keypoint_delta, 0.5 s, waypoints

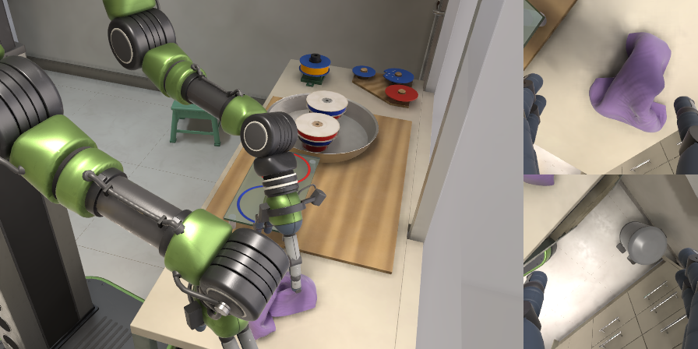R -26 645 404, 8 100 -5, 59 -9 -81, 126, tips 0 -75 146, 12 74 147, -12 74 147. L 56 696 648, -1 100 0, 40 1 -92, 126, tips 0 75 146, 12 -74 147, -12 -74 147. Base. Camera 779, 2 62 79, 100 -4 0

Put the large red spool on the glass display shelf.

R500500501500500499500499499 L549479700529500518471500485t500500500i500499500m500500500 B500500500
